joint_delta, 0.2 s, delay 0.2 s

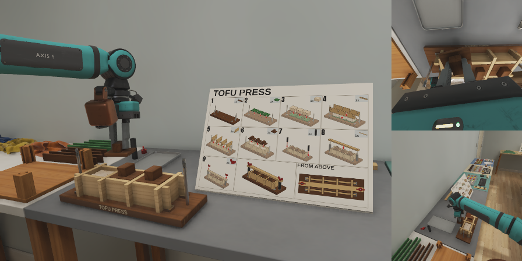R joints 7 -2 100 -5 90 148, 598 -88 982, -16 -7 -98, 43 -91 0, 25. Base. Camera 126 -773 1185, 75 63 -22, 63 -77 -7

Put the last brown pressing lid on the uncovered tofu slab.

R527442568514501599490 B500500500
